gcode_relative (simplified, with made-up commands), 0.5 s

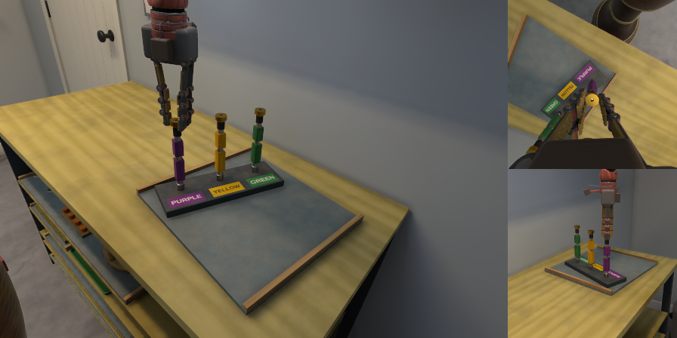R 550 -110 223, 0 0 -100, -31 95 0, 26. Base. Camera 107 -547 496, 74 40 -54, 51 -85 8

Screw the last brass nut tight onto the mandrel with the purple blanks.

G91 G1 X0.5 Y-0.9 Z-0.2 A0.0 B-0.4 C9.0 S40.9
